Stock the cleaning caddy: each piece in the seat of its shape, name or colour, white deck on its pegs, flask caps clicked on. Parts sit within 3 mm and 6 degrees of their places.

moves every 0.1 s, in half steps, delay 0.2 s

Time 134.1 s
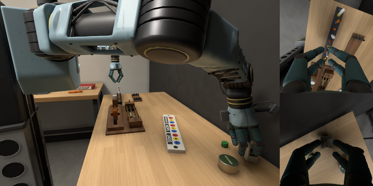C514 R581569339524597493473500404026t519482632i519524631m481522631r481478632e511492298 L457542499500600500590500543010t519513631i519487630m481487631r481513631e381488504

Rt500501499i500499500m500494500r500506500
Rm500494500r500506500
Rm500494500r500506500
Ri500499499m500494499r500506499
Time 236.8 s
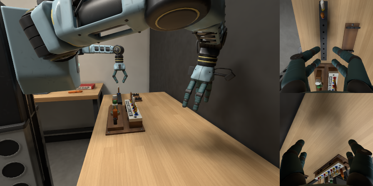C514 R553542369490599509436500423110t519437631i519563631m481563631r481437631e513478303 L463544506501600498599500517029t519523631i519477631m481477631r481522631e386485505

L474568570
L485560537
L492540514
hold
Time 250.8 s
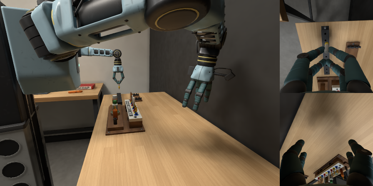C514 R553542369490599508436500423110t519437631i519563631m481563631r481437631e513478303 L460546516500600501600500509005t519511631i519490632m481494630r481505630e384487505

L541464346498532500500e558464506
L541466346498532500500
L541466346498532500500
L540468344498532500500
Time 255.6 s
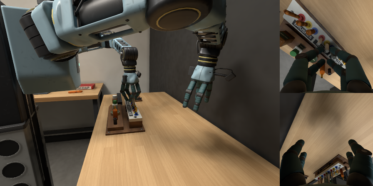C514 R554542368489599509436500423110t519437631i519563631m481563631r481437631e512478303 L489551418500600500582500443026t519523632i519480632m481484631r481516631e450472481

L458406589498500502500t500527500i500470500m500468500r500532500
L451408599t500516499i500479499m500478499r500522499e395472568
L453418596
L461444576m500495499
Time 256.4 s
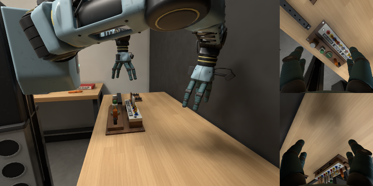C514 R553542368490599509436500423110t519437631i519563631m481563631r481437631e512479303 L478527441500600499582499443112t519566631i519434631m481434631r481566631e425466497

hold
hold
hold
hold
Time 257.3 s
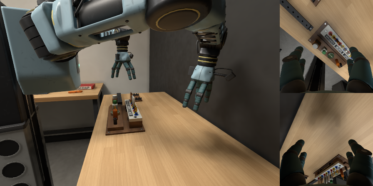C514 R554542368490599509436500423110t519437631i519563631m481563631r481437631e512479303 L477527442499600500582500443112t519566631i519434631m481434631r481566631e425466497

done
